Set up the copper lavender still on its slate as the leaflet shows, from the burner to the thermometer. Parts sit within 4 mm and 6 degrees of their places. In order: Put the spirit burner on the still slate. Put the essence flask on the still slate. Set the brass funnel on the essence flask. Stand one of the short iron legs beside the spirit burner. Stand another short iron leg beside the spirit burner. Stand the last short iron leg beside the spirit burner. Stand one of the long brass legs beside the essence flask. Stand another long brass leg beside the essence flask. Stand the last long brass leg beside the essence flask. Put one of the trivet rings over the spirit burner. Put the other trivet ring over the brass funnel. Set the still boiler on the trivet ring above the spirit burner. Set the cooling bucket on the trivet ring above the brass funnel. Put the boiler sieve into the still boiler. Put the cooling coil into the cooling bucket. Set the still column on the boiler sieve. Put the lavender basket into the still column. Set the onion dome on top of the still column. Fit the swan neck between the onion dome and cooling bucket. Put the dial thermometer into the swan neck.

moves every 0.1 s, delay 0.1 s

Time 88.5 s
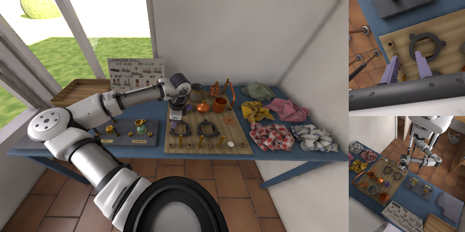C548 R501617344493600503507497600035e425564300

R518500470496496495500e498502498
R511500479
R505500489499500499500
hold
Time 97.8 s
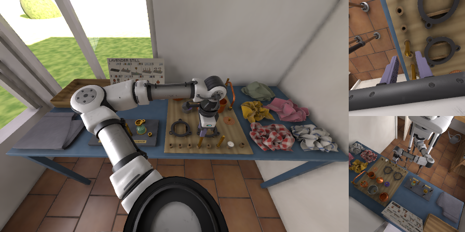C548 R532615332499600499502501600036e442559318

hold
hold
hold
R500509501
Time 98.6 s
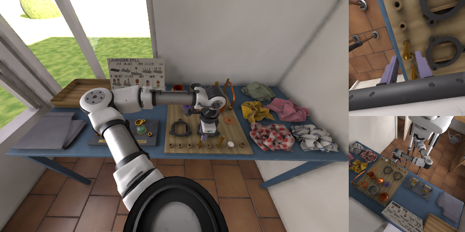C548 R533625332499600499502501600036e444563320

R500520500
R500510500
hold
hold
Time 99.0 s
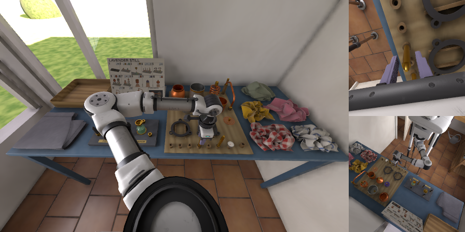C548 R533632332499600499502501600036e444567321

R500500500500500500464
R500500500
hold
hold
hold
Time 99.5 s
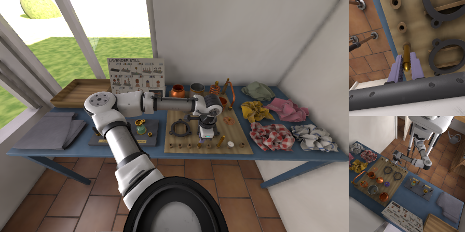C548 R533632332499600499502501600015e444567321

hold
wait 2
R499491500
R496481502
R485473508
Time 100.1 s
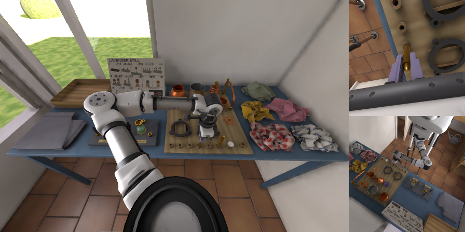C548 R533630332500600499502501600015e444566321

R472471514e480488479
R459476520e473491471
R452482524e469497467
R448489526e472504468
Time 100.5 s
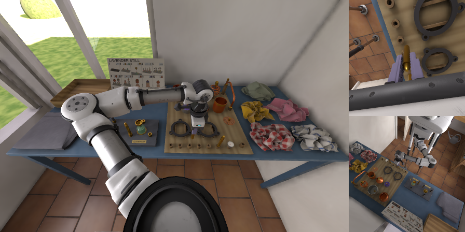C548 R521620338500600499502501600015e436562313

R447493526e475504469
R447496526e480503472
R447497527
R447498527
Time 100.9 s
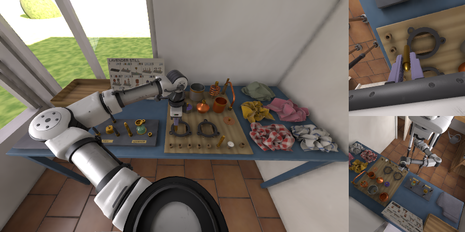C548 R499617349500600498502502600015e426564300

R447499527e488506481
R447500527e491502484
R446501527e493502487
R447502526e495504491
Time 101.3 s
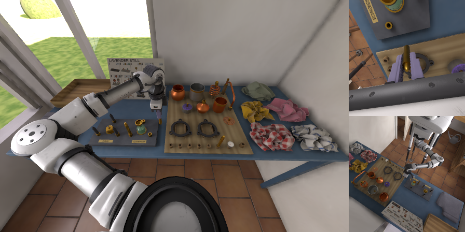C548 R477617360500600498502502600015e420566292

R448503526e497505495
R452505524e498504497
R458507521
R471510515
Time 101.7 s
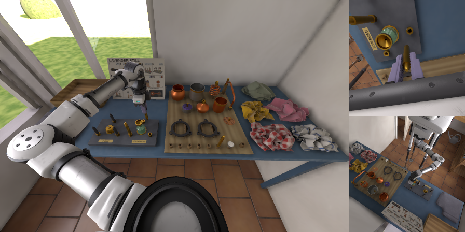C548 R457619370500600498502502600015e419568290

R484511509
R495508504
hold
hold
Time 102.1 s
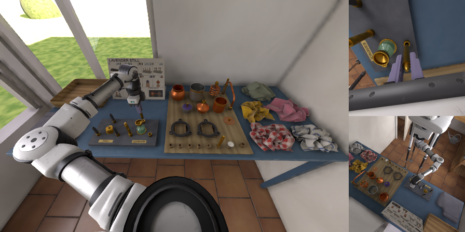C548 R450623374500600499502501600015e419571290

R500499500
R500500500
R501504500
R502508499
R501510499
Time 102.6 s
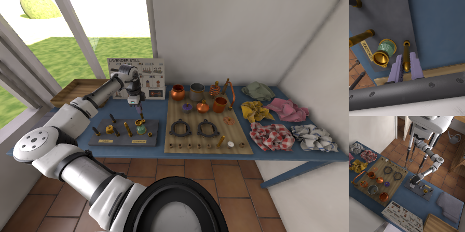C548 R450623374500600499502501600015e419571290

R500508500
R500507500501500500500
R500507500
R500508500
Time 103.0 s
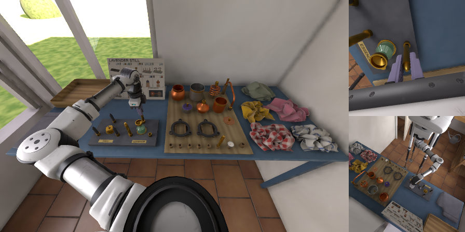C548 R451627373500600499502501600015e418574290

R500507500
R500504500
hold
hold
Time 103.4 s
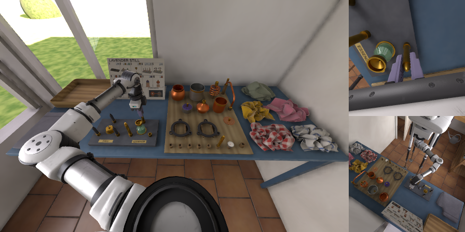C548 R451630373500600499502501600015e418575290

R500501500500500500515
hold
hold
hold
hold
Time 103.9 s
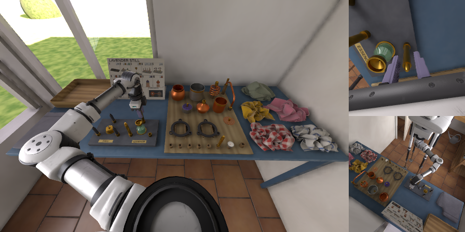C548 R451630373500600499502501600030e418575290

hold
R500495500
R500487500e501490501
R503476499e502484502
R507466497e502482501
